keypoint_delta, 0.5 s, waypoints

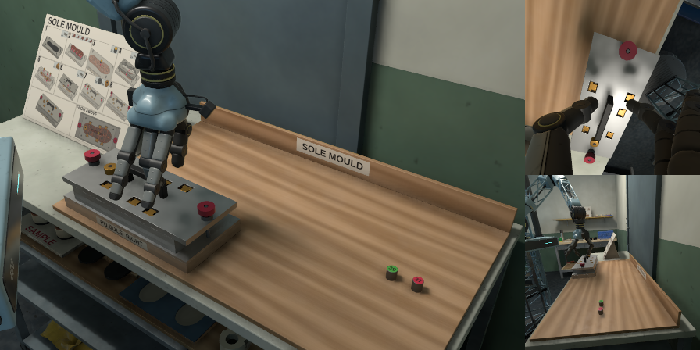R -182 562 883, -1 100 0, -37 0 -93, 48, tips 0 -37 176, 30 120 161, 0 34 178, -30 125 156. Base. Camera 729, 0 55 84, 100 0 0

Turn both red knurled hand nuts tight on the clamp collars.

R545509468541500467461500529t500500500i500504496m500500500r500500500 B500500500
